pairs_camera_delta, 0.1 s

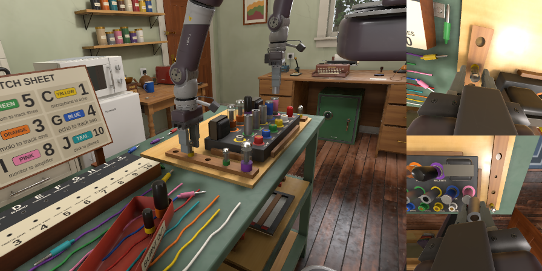R 293 -211 1026, 6 93 36, 40 -35 85, 28. L -41 33 797, 6 93 36, 57 -33 76, 39. Base. Camera 372, -6 -93 -36

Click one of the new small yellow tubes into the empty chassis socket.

R: position x=+0 y=+0 z=+0 grip=-10 | L: position x=+0 y=+3 z=+1 rotation rx=+0.1 ry=-0.1 rz=+0.1
